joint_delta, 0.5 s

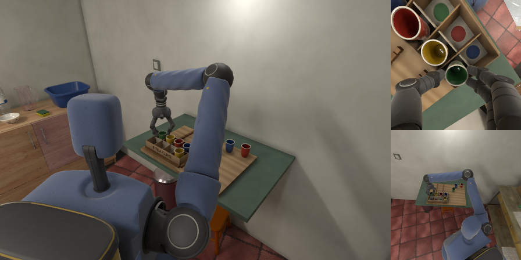R joints 126 4 -119 85 -68 38 61, 795 113 101, 0 0 -100, -31 95 0, 45, tips 0 -34 176, 15 33 178, -15 34 178. Torso joints 523. Camera -330 -344 803, 85 19 -49, 23 -97 2

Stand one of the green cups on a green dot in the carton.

R500500500500500500500513t500493500i500506500m500506500
